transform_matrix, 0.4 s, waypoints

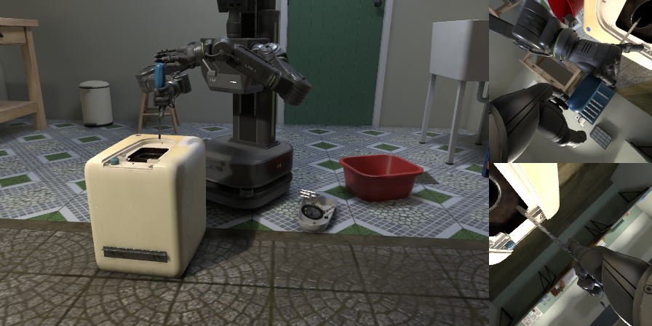R 645 99 566, 95 -32 -7, 31 94 -16, 0, tips 53 82 66, 19 38 46, 4 26 54, -9 24 53, -24 37 63. L 599 135 696, 94 -33 0, 32 91 27, 49, tips 13 -9 104, 17 -70 105, 3 -71 105, -11 -70 102, -23 -71 92. Base. Camera 1471 1119 779, -76 -57 -31, -60 80 0
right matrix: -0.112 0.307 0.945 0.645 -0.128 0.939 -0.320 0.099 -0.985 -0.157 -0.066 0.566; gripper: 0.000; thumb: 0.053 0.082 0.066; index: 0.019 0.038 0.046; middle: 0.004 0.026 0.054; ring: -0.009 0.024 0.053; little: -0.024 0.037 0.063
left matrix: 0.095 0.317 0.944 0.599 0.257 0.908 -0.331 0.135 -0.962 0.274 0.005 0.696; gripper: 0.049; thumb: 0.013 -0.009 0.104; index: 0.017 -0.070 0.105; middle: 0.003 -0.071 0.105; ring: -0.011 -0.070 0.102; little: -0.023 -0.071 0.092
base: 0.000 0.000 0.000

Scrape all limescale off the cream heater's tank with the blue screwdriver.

right matrix: -0.268 0.381 0.885 0.635 0.110 0.925 -0.365 0.015 -0.957 0.000 -0.290 0.571; thumb: 0.054 0.081 0.067; index: 0.019 0.041 0.046; middle: 0.004 0.028 0.049; ring: -0.010 0.025 0.049; little: -0.024 0.036 0.061
left matrix: 0.200 0.356 0.913 0.532 0.555 0.727 -0.405 0.102 -0.808 0.587 -0.052 0.666; gripper: 0.036; thumb: 0.013 -0.011 0.105; index: 0.017 -0.068 0.105; middle: 0.003 -0.067 0.105; ring: -0.010 -0.069 0.102
